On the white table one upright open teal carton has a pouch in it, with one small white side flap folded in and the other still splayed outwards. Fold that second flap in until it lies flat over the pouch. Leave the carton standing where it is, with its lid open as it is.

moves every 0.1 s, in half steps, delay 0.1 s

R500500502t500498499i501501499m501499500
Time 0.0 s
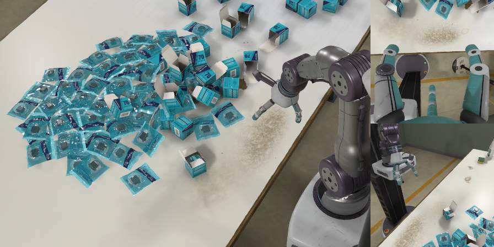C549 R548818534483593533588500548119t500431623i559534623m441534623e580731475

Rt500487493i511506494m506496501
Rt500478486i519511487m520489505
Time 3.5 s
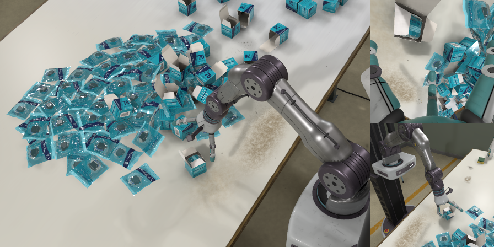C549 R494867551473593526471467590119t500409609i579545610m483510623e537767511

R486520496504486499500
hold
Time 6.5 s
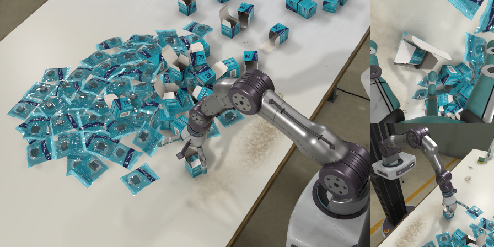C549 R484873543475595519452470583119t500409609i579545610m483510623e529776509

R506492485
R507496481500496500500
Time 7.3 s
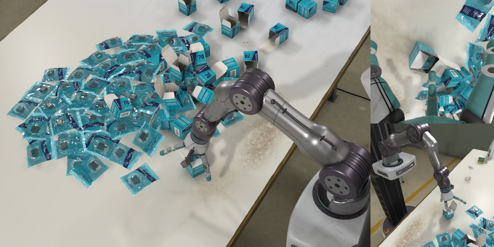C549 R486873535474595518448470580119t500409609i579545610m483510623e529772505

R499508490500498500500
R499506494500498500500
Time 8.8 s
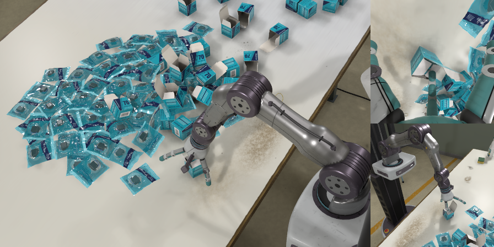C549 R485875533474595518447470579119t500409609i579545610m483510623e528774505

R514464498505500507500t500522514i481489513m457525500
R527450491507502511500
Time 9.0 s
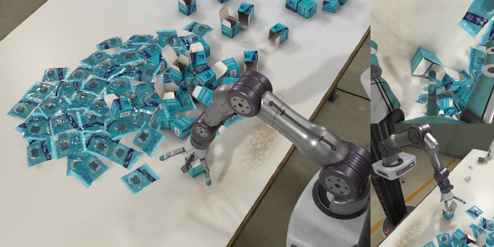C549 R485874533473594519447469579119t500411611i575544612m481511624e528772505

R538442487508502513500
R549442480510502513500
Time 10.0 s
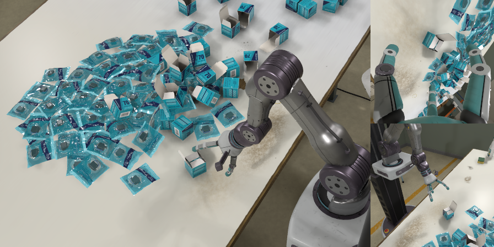C549 R506853523455583533459448575119t500431623i560534623m441534623e543750497

hold
hold
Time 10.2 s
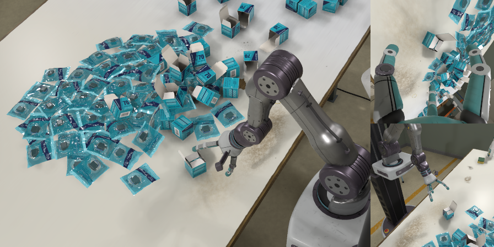C549 R506853523455583533459448575119t500431623i560534623m441534623e543750497

hold
R502500502
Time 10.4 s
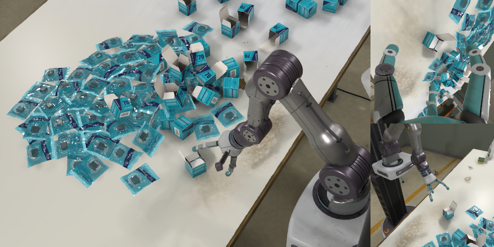C549 R506853523455583533459448575119t500431623i560534623m441534623e543750497

hold
hold
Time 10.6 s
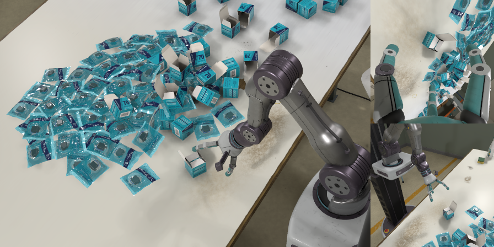C549 R506853523455583533459448575119t500431623i560534623m441534623e543750497

hold
hold
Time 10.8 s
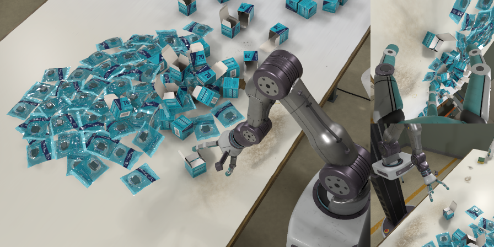C549 R506853523455583533459448575119t500431623i560534623m441534623e543750497

hold
hold
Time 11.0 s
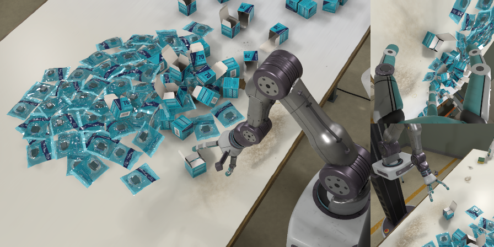C549 R506853523455583533459448575119t500431623i560534623m441534623e543750497

done
